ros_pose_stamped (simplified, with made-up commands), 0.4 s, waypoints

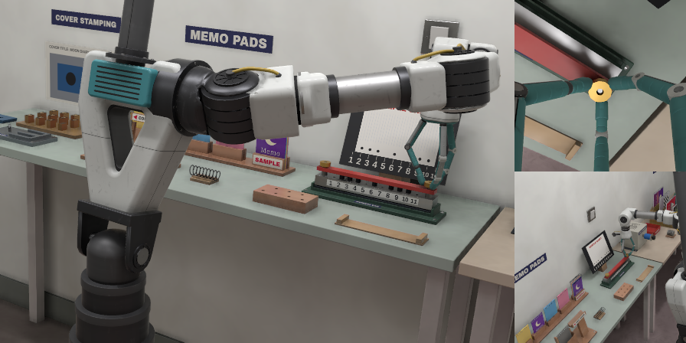R 621 -406 84, 0 0 -100, 7 -100 0, 19, tips 0 -16 198, 14 8 198, -13 9 199. Base. Camera -949 -852 530, 83 48 -27, 52 -85 7
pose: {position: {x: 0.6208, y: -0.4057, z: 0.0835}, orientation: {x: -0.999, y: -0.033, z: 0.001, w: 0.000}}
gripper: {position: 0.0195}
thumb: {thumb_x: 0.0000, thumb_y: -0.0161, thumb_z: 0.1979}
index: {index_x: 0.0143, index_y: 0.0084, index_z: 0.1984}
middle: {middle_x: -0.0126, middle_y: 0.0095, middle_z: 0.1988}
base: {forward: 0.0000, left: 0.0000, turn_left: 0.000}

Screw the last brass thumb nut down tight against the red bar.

pose: {position: {x: 0.6210, y: -0.4046, z: 0.0840}, orientation: {x: -0.878, y: 0.480, z: 0.002, w: 0.001}}
gripper: {position: 0.0045}
thumb: {thumb_x: 0.0000, thumb_y: 0.0014, thumb_z: 0.1915}
index: {index_x: -0.0093, index_y: -0.0050, index_z: 0.1881}
middle: {middle_x: 0.0098, middle_y: -0.0077, middle_z: 0.1878}
base: {forward: -0.0001, left: -0.0001, turn_left: 0.000}
